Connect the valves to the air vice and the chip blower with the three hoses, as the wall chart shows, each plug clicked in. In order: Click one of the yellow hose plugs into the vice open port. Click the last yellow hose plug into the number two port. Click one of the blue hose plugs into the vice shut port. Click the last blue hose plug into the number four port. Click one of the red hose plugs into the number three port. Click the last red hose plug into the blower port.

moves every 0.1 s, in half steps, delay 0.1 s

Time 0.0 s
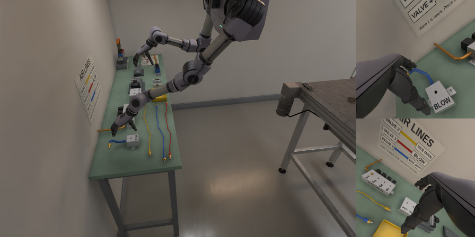C537 R432650603500600500401500488096t515488623i526605624m505606625r484606622l460602603e534625612 L413698482500600500599500512096t515512623i526395624m505394625r484394622l460398603e510615486

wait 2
Lr501511501l500502501
Lr504542494l505524507
Lr505563467l511553495
Lr503549447l512560467
Lr501521458l507537454
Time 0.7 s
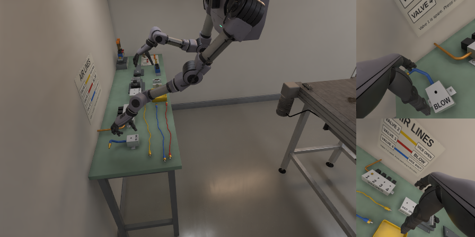C537 R432650603500600500401500488096t515488623i526605624m505606625r484606622l460602603e534625612 L413698482500600500599500512096t515512623i526395624m505394625r489451602l469441605e510615486

Lr500503480l501509467
Lr500501493l499498485
Lr500500495l500499494
hold
Rr501490501l500498501
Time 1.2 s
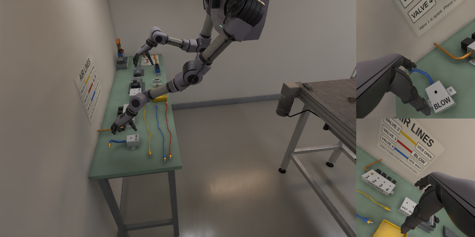C537 R432650603500600500401500488096t515488623i526605624m505606625r484606622l460602603e534625612 L413698482500600500599500512096t515512623i526395624m505394625r489460567l473462561e510615486

Rr504458494l505476507 Ll500500499
Rr505437467l511447495
Rr503450447l512440467
Rr501479458l507463454
Rr500497480l501491467
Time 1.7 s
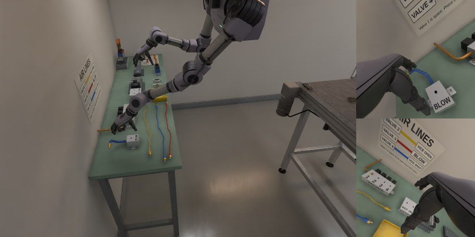C537 R432650603500600500401500488096t515488623i526605624m505606625r489540580l473539585e534625612 L413698482500600500599500512096t515512623i526395624m505394625r489460566l473462559e510615486

Rr500499493l499502485
Rr500500495l500501494
L501498492500498500500t500497501i500503501m500504500
L501496478502492502500t500493501i499507501m500507500
Rl500500499 L503494453503484504500t500490501i499510501m500510500
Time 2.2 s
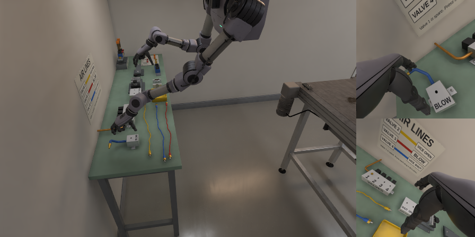C537 R432650603500600500401500488096t515488623i526605624m505606625r489540566l473538560e534625612 L413698482500600500599500512096t515512623i526395625m505395625r489460566l473462559e510615486

L506488430503476506500t500489500i499510500m500510500
L512482415505470505500t500490500i499509500m500511500
L518476404505466505500t500490500i499510500m500511500
L526468403503466508500t500490500i499510500m500511500
L535462410503468508500t500489500i499510500m500511500
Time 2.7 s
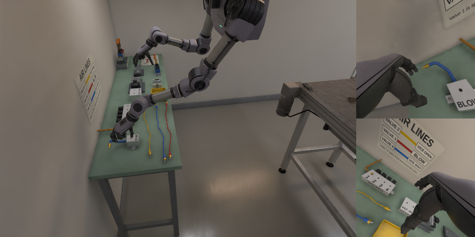C537 R432650603500600500401500488096t515488623i526605624m505606625r489540566l473538559e534625612 L416693461494600503593504537066t515494624i524414626m505413625r489460566l473462559e517620480

L547458420503468506500t500489500i499510500m500511500
L556452427503468504500t500490500i499510500m500511500
L566450438504470501500t500490500i499505500m500505500
L573448443504472499500t500498500i499506500m500505500
L575450447504472499500t500497500
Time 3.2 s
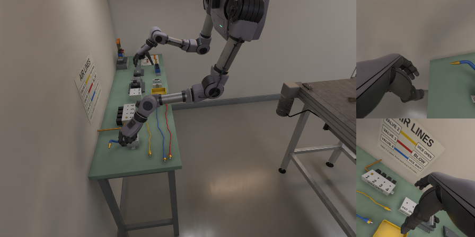C537 R432650603501600500401500488096t515488623i526605624m505606625r489540566l473538559e533625612 L431681441489599505578506562036t515478624i523427626m505428625r489460566l473462559e533628474

L575450447506470501500i500503499
L573452445507470503500t500490498i500506498m500505498r500500498l500500499
L563456448507472505500t500498500i500500499m500501500r500499500l500500501
L550462456505476505500i500499500m500499500r500500501l500500501
L534474469503484504500i500497501r500500501
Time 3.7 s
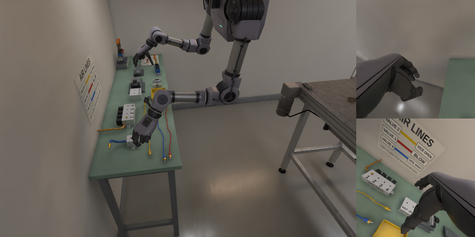C537 R432650603501600500401500488096t515488623i526605624m505606625r489540566l473538559e533625612 L449668428483598507559505580026t515473624i522432624m505432625r489460565l473462560e549632467

L517484481502490502500
Ll500500499
hold
L500500500
hold
B500498497
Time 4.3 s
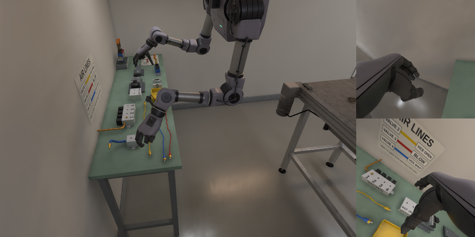C537 R432650603500600500401500488096t515488623i526605624m505606625r489540566l473538559e534625612 L453665425482598507554504584030t515475624i523430625m505431625r489460566l473462559e553632464

B500494488
B501487477
B501481464
B501474454
B500469444
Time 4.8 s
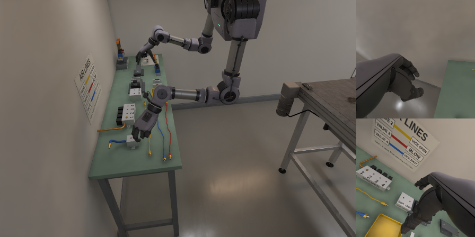C537 R436650615500600500400500494096t515488623i526605624m505606625r489540566l473538559e538625618 L446665436482598508559504580030t515475624i523430625m505431625r489460566l473462559e548632469

B500465436
B500461428
B500459425
B499457422
B499457421
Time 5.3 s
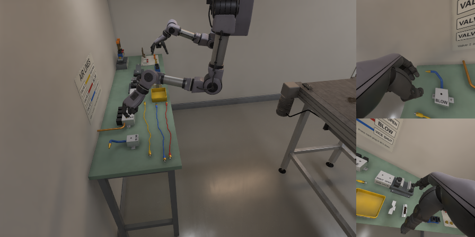C537 R457650656500600499401500515096t515488623i526605624m505606625r489540566l473538559e560625641 L428665479484598511575504566030t515475624i523430625m505431625r489460566l473462559e534632493

B500457421
B500459423
B500460426
B500463432
B500468441
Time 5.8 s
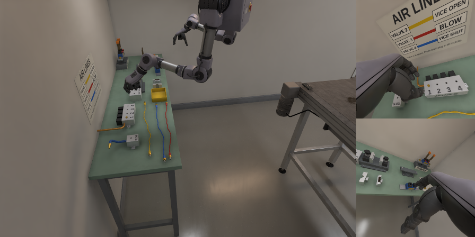C537 R497650704500600499410500543096t515488623i526605624m505606625r489540566l473538559e592625659 L419665542488598515591504542030t515475624i523430625m505431625r489460566l473462559e525632525

B500472448
B500477458
B501484471
B501491482
hold
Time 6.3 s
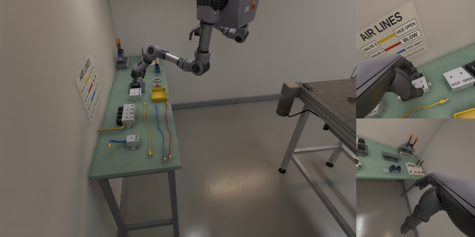C537 R533650729500600499420500560096t515488623i526605624m505606625r489540566l473538559e613625666 L425665586492598517597504523030t515475624i523430625m505431625r489460566l473462559e524632545

hold
hold
hold
hold
hold
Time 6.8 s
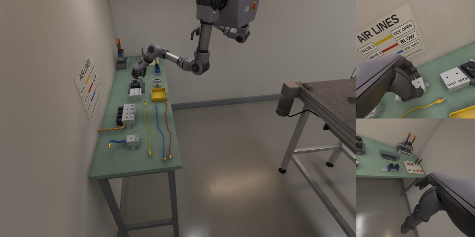C537 R535650730500600499421500561096t515488623i526605624m505606625r489540566l473538559e614625666 L425665588492598518597504522030t515475624i523430625m505431625r489460566l473462559e524632546

R500502500 L500502500
R500508500e500508500 L500508500e500508500
R500522500e500522500 L500520500e500522500
R500534500e500536500 L500534500e500536500
R500546500e500544498 L500546500e500544500
R500554500e499546496 L500556500e502544500
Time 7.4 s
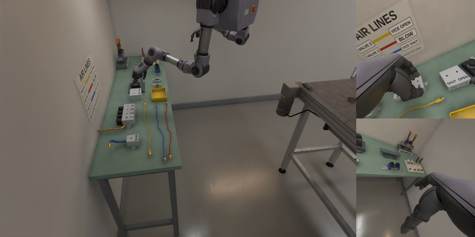C537 R535654730500600499421500561096t515488623i526605624m505606625r489540566l473538559e614629665 L425669588492598518597504522030t515475624i523430625m505431625r489460566l473462559e524636546

R500552500e499544496 L500552500e502542500
R500544500e502542500 L500542500e500542500
R500540500e502542500 L500538500e500542500
R500540500e500542500 L500540500e500542500
R500542500e500542500 L500544500e500542500
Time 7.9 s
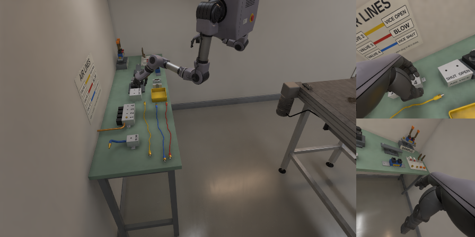C537 R535668730500600499421500561096t515488623i526605624m505606625r489540566l473538559e614641665 L425683588492598518597504522030t515475624i523430625m505431625r489460566l473462559e524647546

R500542500e500542500 L500542500e500542500
R500540500e500540500 L500540500e500542500
R500540500e500542500 L500542500e500542500
R500540500e500542500 L500542500e500542500
R500540500e500542500 L500540500e500542500
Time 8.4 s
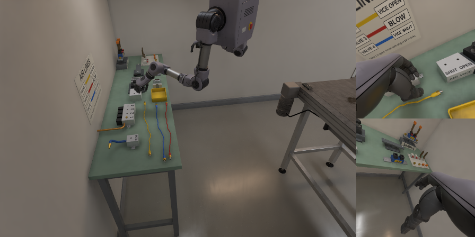C537 R535679730500600499421500561096t515488623i526605624m505606625r489540566l473538559e614652665 L425695588492598518597504522030t515475624i523430625m505431625r489460566l473462559e524658546

R500540500e500542500 L500538500e500542500
R500536500e501542504 L500536500e498544500
R500524500e501534506 L500524500e498536500
hold
hold
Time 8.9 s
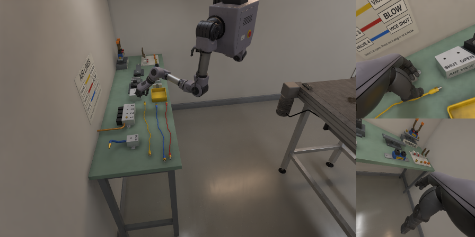C537 R535688730500600499421500561096t515488623i526605624m505606625r489540566l473538559e614663666 L425703588492598518597504522030t515475624i523430625m505431625r489460566l473462559e524669546

hold
hold
hold
L500514502
L499530504500502500500
L499550504500504500500
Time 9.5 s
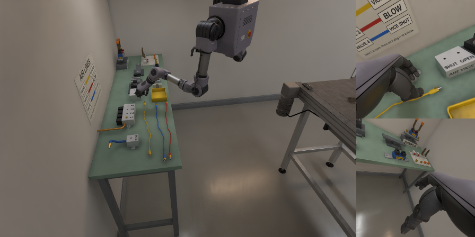C537 R535688730500600499421500561096t515488623i526605624m505606625r489540566l473538559e614663666 L425704588492598518597504522030t515475624i523430625m505431625r489460566l473462559e524670546

L499562504500504500500
L500556502500504500500
L500540502
L500520500500502500500
L500506500
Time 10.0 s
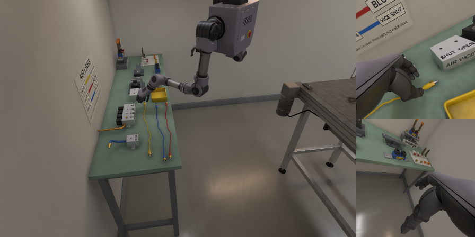C537 R535688730500600499421500561096t515488623i526605624m505606625r489540566l473538559e614663666 L425716589493598518598504519030t515475624i523430625m505431625r489460566l473462559e525670546

hold
hold
hold
L499506506
L497512510
L498520516
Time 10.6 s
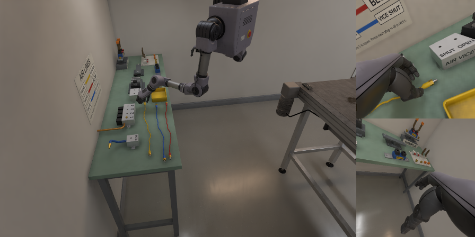C537 R535688730500600499421500561096t515488623i526605624m505606625r489540566l473538559e614663666 L425719590493598518598504518030t515475624i523430625m505431625r489460566l473462559e525670547

L499528520
L500530516
L499526510
L498520502
L498514500
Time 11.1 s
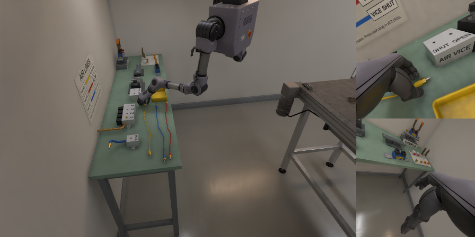C537 R535688730500600500421500561096t515488623i526605624m505606625r489540566l473538559e614663666 L424725594493598518598504518030t515475624i523430625m505431625r489460566l473462559e523669550

hold
hold
hold
L504508499t500496500i500503500m500503500
L504506499t500494500i500505500m500504500
Lm500504500
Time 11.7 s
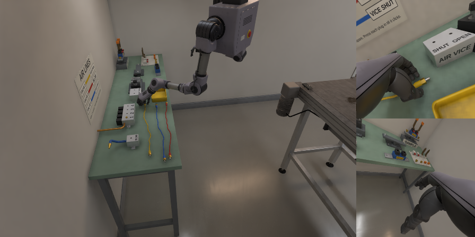C537 R535688730500600499421500561096t515488623i526605624m505606625r489540566l473538559e614663666 L424725594493598518598504518029t514476624i522432625m505432625r489460566l473462559e523669551

Lt501494500i500505500m500504500
Lt501493500i500505500m500504501
Li500505500m500504500
Lt501492499i500505500m500505500
L502508498t500493499i500505500m500505500
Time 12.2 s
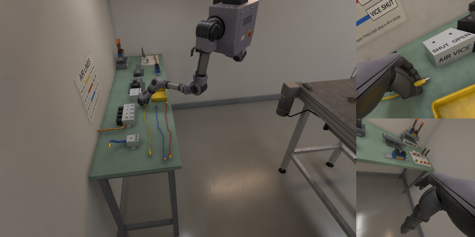C537 R535688730500600499421500561096t515488623i526605624m505606625r489540566l473538559e614663666 L424725594493598518598504518018t515472625i522439625m505438625r489460566l473462559e523669551

Lt500493499i500505500m500505500
L504508497500498500500t500499500i500501500m500504501
Lt501495498i500503498m500501499
Lt501486495i499507497m500504497r500500498l500500498
Lt502478492i499511496m500507496r500500497
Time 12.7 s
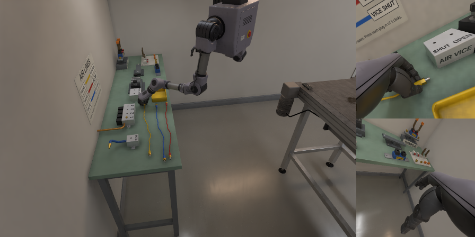C537 R535688730500600499421500561096t515488623i526605624m505606625r489540566l473538559e614663666 L423725594492598518598505519011t515468625i521442626m505442625r489460566l473462559e523669551

Lt502479492i499512496m500509496r500500497l500500497
Lt502480493r500500497
Lr500500497l500500498
Lr500500497l500500498
L506500497
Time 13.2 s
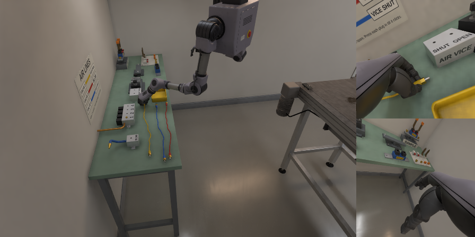C537 R535688730500600499421500561096t515488623i526605624m505606625r489540566l473538559e614663666 L424725594492598518598505519009t515466624i521442626m505442624r489460561l473462556e523669551

L506490497r500499497l500499498
L502474500500502500500
L498456500498504502500t502487496i499509497m500506498r500499497l500499498
L500450502497508507500r500499498l500499498
L504454501496514513500
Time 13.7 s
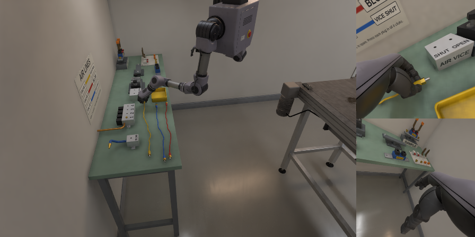C537 R535688730500600499421500561096t515488623i526605624m505606625r489540566l473538559e614663666 L424719594491598517598506517009t515466624i521443626m505442625r488459557l473461552e524670550

L507460503495522519500r500498499l500499499
L505466503493526521500t502485495
L505468505491528524500t502486496
L505470507490528526500
L507472509490528526500t502485495
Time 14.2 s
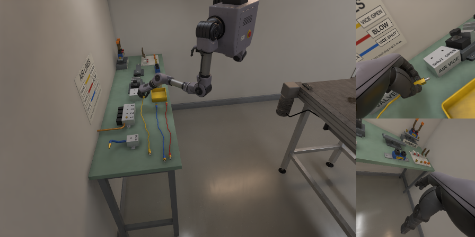C537 R535688730500600499421500561096t515488623i526605624m505606625r489540566l473538559e614663666 L425710594479597514598522498009t515466624i521443626m505442625r488457555l472460551e530670547

L508472511490528526500t502486495
L506474513488528526500
L504474516488528526500
L505476518488526526500t502484495m500507497
L505476520486526528500t502486496m500506497
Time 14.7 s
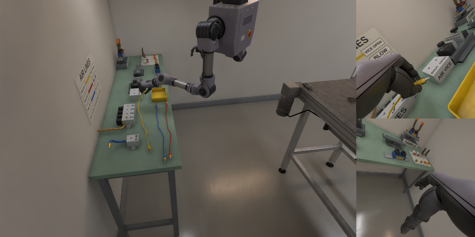C537 R535688730500600499421500561096t515488623i526605624m505606625r489540566l473538559e614663666 L426701598458590511584543468009t515466624i521443626m505442625r488457555l472460551e536670544

L503478524486524528500t502485495
L502480526484524527500t502486496
L500484524484524527500
L500486526484524529500
L500490526484522527500t502485495
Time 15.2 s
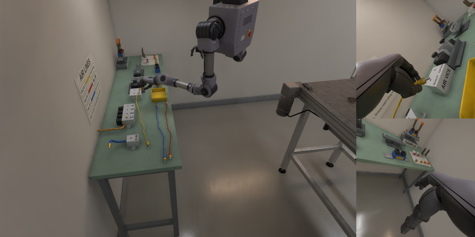C537 R535688730500600499421500561096t515488623i526605624m505606625r489540566l473538559e614663666 L425696604439578510562555444009t515467624i521443626m505442625r488457555l472460551e538670545

L498492531482522527500
L494494529482522527500
L492496527482522527500
L490498526481522525500t501485495
L490502528479522525500t501486496
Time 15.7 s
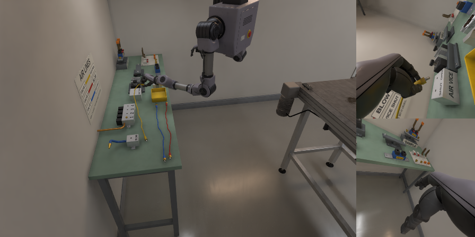C537 R535688730500600499421500561096t515488623i526605624m505606625r489540566l473538559e614663666 L424693611425565511538556426009t516466624i521443626m505442625r488457555l472460551e536670546

L490504526479524525500
L489504524479524525500
L487506520479522525500t501484494i499510496m500506497
L485506520479522525500t501486495i499509496m500505497
L483506521477522526500m500505498
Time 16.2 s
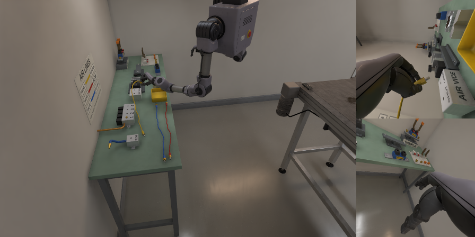C537 R535688730500600499421500561096t515488623i526605624m505606625r489540566l473538559e614663666 L420693618413547517506544410009t515466624i521443626m505442625r488457555l472460551e530670546

L482508517477522524500t501485495
L482510517479524523500t501486496i499509497
L480510515479524523500t501484495i499510497m500506497
L478510515479524525500t501482493i499511496m500507496
L476510514479522525500t501484495i499510496m500506497
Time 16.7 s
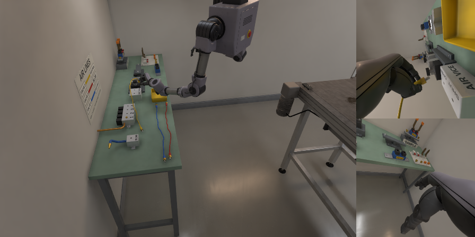C537 R535688730500600499421500561096t515488623i526605624m505606625r489540566l473538559e614663666 L415695623409531527479523405009t515466624i521443626m505442625r488457555l472460551e520669546

L473510512481520521500t501486496i499509497m500505498
L469510513484518518500
L466508515490514514500t501485495
L464508517t501486496
L470508515496502501500t501484494i499510496m500506497
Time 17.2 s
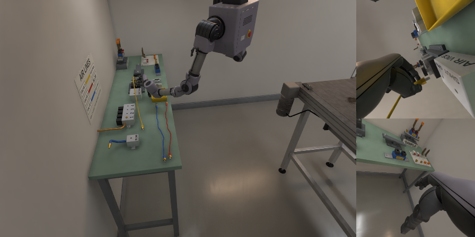C537 R535688730500600500421500561096t515488623i526605624m505606625r489540566l473538559e614663666 L408697627410520537463506407009t515466624i521442626m505442625r488457555l472460551e508667549

L479506509t501485495
L488504504t501486496i499509497m500505498
L494500501500500500500
hold
L500500500
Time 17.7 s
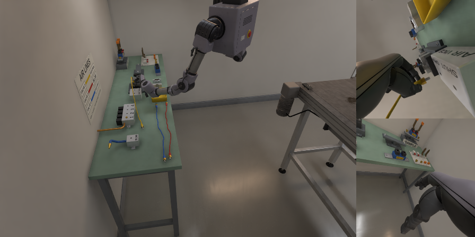C537 R535688730500600499421500561096t515488623i526605624m505606625r489540566l473538559e614663666 L403698629410520538462504408009t515466624i521442626m505442625r488457555l472460551e503665552

hold
hold
L500506500
L500514498498500502500
L500522498
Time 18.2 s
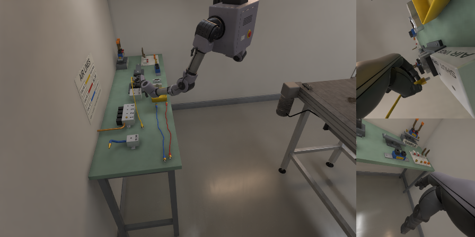C537 R535688730500600499421500561096t515488623i526605624m505606625r489540566l473538559e614663666 L403699629410520538462504408009t515466624i521442626m505442625r488457555l472460551e503665553

L500526498497500505500
L500524500t501485495i499510496m500506497
L502522500t501486495i499509496
L502518500t501485495i499510496
L500514500t501486495i499509497m500505498
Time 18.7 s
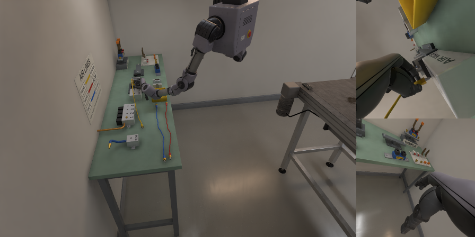C537 R535688730500600500421500561096t515488623i526605624m505606625r489540566l473538559e614663666 L403705629409519538462501408009t515466624i521443625m505442624r488457555l472460551e502664555

L500510500
L500508500t501485495
L500510498t502483494i499511496m500507497
L500510498t502481493m500508496
Lt503480493i499512495m500509496
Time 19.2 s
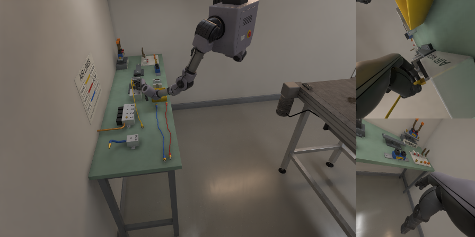C537 R535688730500600500421500561096t515488623i526605624m505606625r489540566l473538559e614663666 L403706629409518538462502408009t514466624i521443626m505442625r488457555l472460551e502664556

L503510495
Lt504480493
hold
L503508495
L503502495
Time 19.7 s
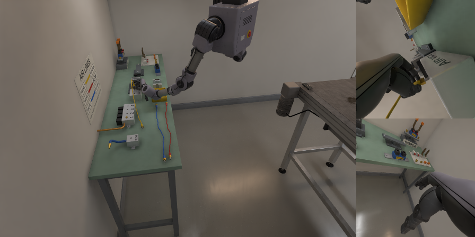C537 R535688730500600499421500561096t515488623i526605624m505606625r489540566l473538559e614663666 L403706629409518538462502408008t514466624i521443625m505442625r488457555l472460551e502663557

L503496495
L502490498
L500486500t503483494i499510496m500507497
L498488500t502486496i499508497m500505498
hold
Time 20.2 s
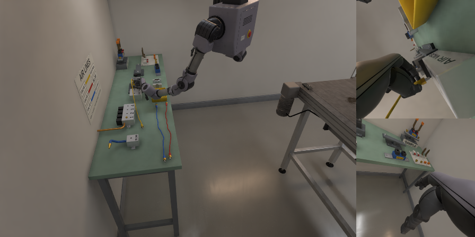C537 R535688730500600499421500561096t515488623i526605624m505606625r489540566l473538559e614663666 L403704629409519538462501408009t515466624i521443625m505443625r488457555l472460551e502664555

Li499509497
hold
hold
L500504502
L500506502
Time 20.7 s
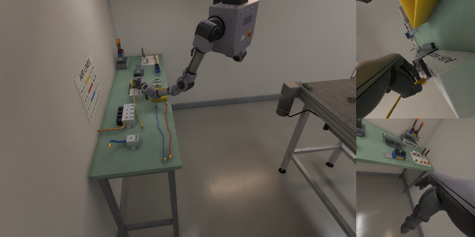C537 R535688730500600499421500561096t515488623i526605624m505606625r489540566l473538559e614663666 L403704629409519538462501408009t515466624i521443626m505442625r488457555l472460551e502664555

L499508504498500500500
L498510502
L498510502
L500510500
L500508500
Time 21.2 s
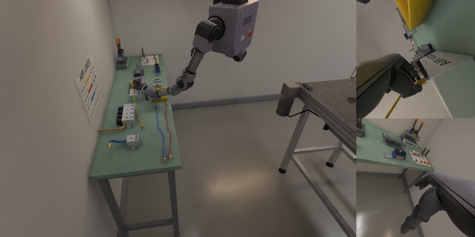C537 R535688730500600499421500561096t515488623i526605624m505606625r489540566l473538559e614663666 L403706629409519538462501408009t515467624i521443626m505442625r488457555l472460551e502664556

hold
L502506500t502484494i499510496m500506497
Lt502481493i499511496m500507496
Lt503479492i499512495m500509495
Lt503480493m500509496
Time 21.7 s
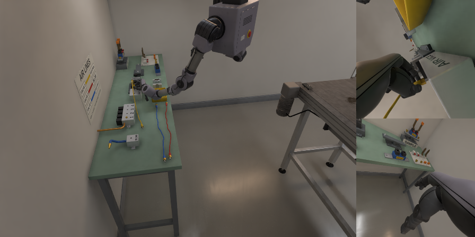C537 R535688730500600499421500561096t515488623i526605624m505606625r489540566l473538559e614663666 L403707629409519538462501408009t514466624i521443625m505442625r488457555l472460551e501663557

hold
L502504498500500500500
L501504496502500502500
hold
L501506496502498502500
L501508496
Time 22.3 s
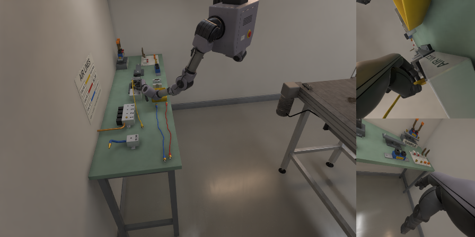C537 R535688730500600499421500561096t515488623i526605624m505606625r489540566l473538559e614663666 L403707629409517538462502408008t514466624i521443625m505442625r488457555l472460551e501663557

L503512495502500500500
L503514495500500498500
L503516495
Lt504480493m500508496
hold
